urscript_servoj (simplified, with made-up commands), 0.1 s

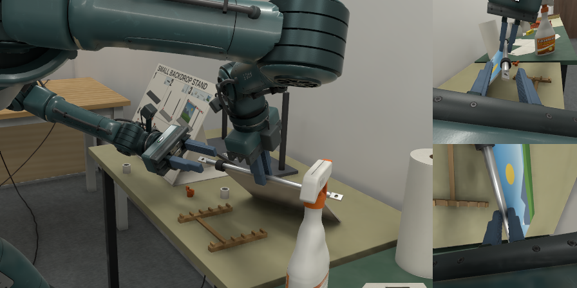R joints 84 35 -106 107 -122 59 148, 485 -94 121, 36 15 -92, 84 38 39, 12. L joints 19 42 -57 97 -13 24 -156, 429 35 120, 41 -91 0, -82 -37 -43, 40. Torso joints 349. Base. Camera -23 -804 465, 47 82 -31, 87 -49 2
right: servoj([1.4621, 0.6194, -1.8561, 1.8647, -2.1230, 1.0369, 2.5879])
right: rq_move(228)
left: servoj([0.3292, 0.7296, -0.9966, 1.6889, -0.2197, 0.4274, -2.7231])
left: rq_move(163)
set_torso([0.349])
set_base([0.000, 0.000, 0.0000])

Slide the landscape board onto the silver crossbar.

right: servoj([1.4612, 0.6208, -1.8557, 1.8646, -2.1228, 1.0347, 2.5873])
right: rq_move(255)
left: servoj([0.2016, 0.8238, -0.8721, 1.7385, -0.2667, 0.5136, -2.6848])
set_base([0.000, 0.000, -0.0001])
